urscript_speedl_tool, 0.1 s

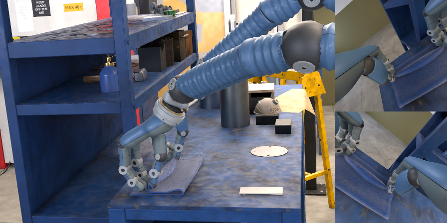R -29 560 1802, 1 100 0, -99 1 14, 0, tips 26 62 199, 36 86 201, 8 85 199, -22 81 194. L -102 559 1553, 0 100 0, 94 0 -34, 0, tips 28 -61 198, 38 -87 200, 7 -84 199, -22 -81 194. Camera 600, -2 22 97, 100 8 0

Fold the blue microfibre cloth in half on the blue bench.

speedl(in_tool([0.000, 0.000, 0.000, 0.00, 0.00, 0.00]), a=5) # right
rq_move(255) # right
set_thumb([-0.020, -0.200, 0.060]) # right
set_index([0.010, 0.190, 0.060]) # right
set_middle([0.000, 0.090, 0.020]) # right
set_ring([0.000, 0.070, 0.000]) # right
speedl(in_tool([-0.001, -0.003, 0.003, 0.00, 0.00, 0.00]), a=5) # left
rq_move(255) # left
set_thumb([-0.010, 0.180, 0.050]) # left
set_index([0.000, -0.140, 0.030]) # left
set_middle([-0.010, -0.100, 0.020]) # left
set_ring([0.000, -0.070, 0.000]) # left
